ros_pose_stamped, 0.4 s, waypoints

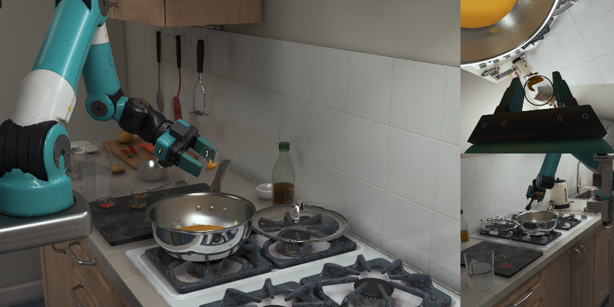R 612 7 1160, 59 -65 -48, 81 48 34, 52. Camera 50 -1194 1552, 45 85 -27, 89 -47 -1
pose: {position: {x: 0.6115, y: 0.0074, z: 1.1602}, orientation: {x: 0.495, y: 0.702, z: -0.113, w: 0.499}}
gripper: {position: 0.0519}

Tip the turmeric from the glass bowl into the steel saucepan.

pose: {position: {x: 0.6072, y: 0.0103, z: 1.1570}, orientation: {x: 0.400, y: 0.675, z: -0.132, w: 0.605}}
gripper: {position: 0.0480}
